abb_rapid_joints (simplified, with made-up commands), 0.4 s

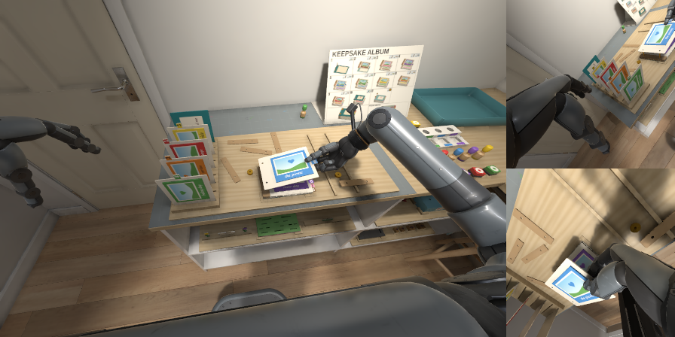R joints 7 61 -4 112 98 -86 114, 490 -244 108, -2 97 -26, 5 -26 -96, 0, tips 17 39 122, 24 55 124, 6 54 124, -14 42 57. L joints 67 146 -64 136 -48 46 164, 372 294 307, 0 1 -100, -94 34 0, 96, tips 17 13 122, 29 -106 123, 6 -107 125, -18 -107 121. Torso joints 675. Base. Head -8 52. Camera 125 -10 572, 61 -9 -79, -14 -99 0
T_ROB_R: MoveAbsJ [6.9,60.7,-4.5,112.2,97.6,-85.6,113.7], v10, fine, tool0;
T_ROB_R: g_MoveTo 0.0;
T_ROB_R: Set_thumb [17.0,38.8,122.4];
T_ROB_R: Set_index [24.2,54.6,123.9];
T_ROB_R: Set_middle [5.6,53.9,124.1];
T_ROB_R: Set_ring [-13.5,42.4,56.8];
T_ROB_L: MoveAbsJ [66.9,145.7,-64.0,136.3,-48.3,46.1,163.7], v10, fine, tool0;
T_ROB_L: g_MoveTo 96.0;
T_ROB_L: Set_thumb [16.9,12.7,121.9];
T_ROB_L: Set_index [29.1,-106.0,123.5];
T_ROB_L: Set_middle [5.6,-107.0,124.6];
T_ROB_L: Set_ring [-18.0,-107.0,121.0];
Set_torso [674.6];
Set_base [0.0,0.0,0.0];
Set_head [-7.9,51.9];

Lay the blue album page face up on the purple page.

T_ROB_R: MoveAbsJ [6.6,60.1,-5.2,111.8,96.9,-85.0,113.1], v20, fine, tool0;
T_ROB_R: Set_thumb [20.0,62.9,110.9];
T_ROB_R: Set_index [23.2,40.5,117.3];
T_ROB_R: Set_middle [5.6,41.6,117.2];
T_ROB_R: Set_ring [-13.3,42.0,56.9];
T_ROB_L: Set_thumb [16.8,12.6,122.0];
T_ROB_L: Set_middle [5.6,-106.9,124.6];
